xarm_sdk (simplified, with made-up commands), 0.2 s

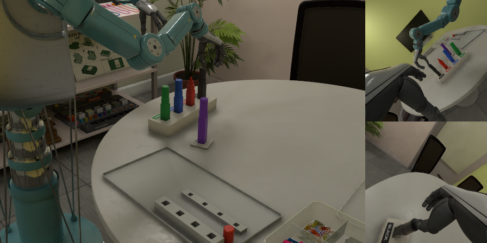R 643 -184 179, 0 1 -100, 98 -20 0, 34, tips 15 22 124, 21 72 125, 4 72 125. L 590 103 235, 4 -26 -97, -16 95 -26, 96, tips 15 12 123, 21 -106 124, 4 -106 125. Base. Camera -444 -1375 747, 56 69 -45, 78 -62 2
right.set_servo_cartesian([642.6, -183.9, 179.2, -179.8, -0.5, 78.6])
right.set_gripper_position(304)
right.move_thumb(14.6, 22.5, 123.6)
right.move_index(21.4, 71.7, 125.3)
right.move_middle(4.2, 71.9, 125.5)
left.set_servo_cartesian([589.8, 103.2, 234.6, -164.9, -0.1, -170.2])
left.set_gripper_position(850)
left.move_thumb(15.2, 12.0, 123.1)
left.move_index(21.2, -105.7, 124.2)
left.move_middle(4.1, -106.2, 125.3)
base.move(0.0, 0.0, 0.0)

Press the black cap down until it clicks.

right.set_servo_cartesian([640.3, -185.8, 163.2, -179.8, 0.0, 78.4])
right.set_gripper_position(322)
right.move_thumb(15.6, 20.5, 125.6)
right.move_index(21.3, 71.0, 125.3)
right.move_middle(4.2, 71.3, 125.4)
left.set_servo_cartesian([591.7, 102.8, 233.9, -164.9, -0.2, -170.2])
base.move(0.2, 0.1, 0.0)
